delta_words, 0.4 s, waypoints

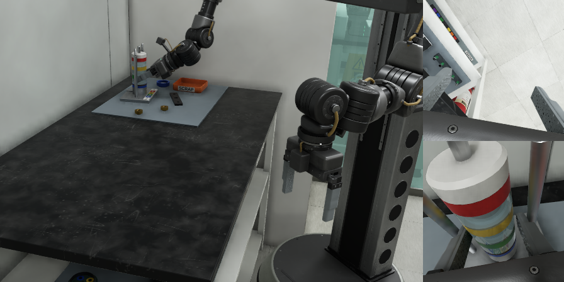R -247 483 1708, -86 50 11, 12 0 99, 61. L 211 468 810, 0 100 0, 51 0 -86, 110. Base. Camera 1348, 2 39 92, 100 -4 0

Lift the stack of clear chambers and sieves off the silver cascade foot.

R left 1 up 1 close 9 L right 0 B500500500
